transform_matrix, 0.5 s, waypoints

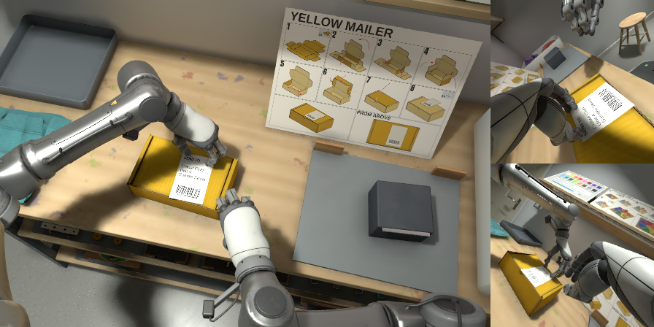R 439 77 170, 52 24 -82, 74 35 57, 12, tips 16 36 134, 26 64 135, 7 64 135, -11 44 71. L 587 184 83, 0 2 -100, 6 100 2, 39, tips 14 -24 134, 26 -76 135, 7 -81 136, -11 -43 71. Base. Camera 166 0 969, 43 8 -90, 22 -98 2
right matrix: -0.424 0.742 0.520 0.439 0.906 0.349 0.240 0.077 -0.003 0.573 -0.820 0.170; gripper: 0.012; thumb: 0.016 0.036 0.134; index: 0.026 0.064 0.135; middle: 0.007 0.064 0.135; ring: -0.011 0.044 0.071
left matrix: -0.998 0.058 0.002 0.587 0.058 0.998 0.015 0.184 -0.001 0.015 -1.000 0.083; gripper: 0.039; thumb: 0.014 -0.024 0.134; index: 0.026 -0.076 0.135; middle: 0.007 -0.081 0.136; ring: -0.011 -0.043 0.071
base: 0.000 0.000 0.000

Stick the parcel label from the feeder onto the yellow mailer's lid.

right matrix: -0.802 0.490 0.342 0.507 0.597 0.656 0.462 0.114 0.001 0.575 -0.818 0.110; gripper: 0.000; thumb: 0.017 0.042 0.134; index: 0.026 0.058 0.135; middle: 0.007 0.056 0.135
left matrix: -1.000 0.006 -0.004 0.575 0.006 0.999 -0.034 0.184 0.004 -0.034 -0.999 0.080; gripper: 0.038; index: 0.026 -0.078 0.135; middle: 0.007 -0.079 0.135
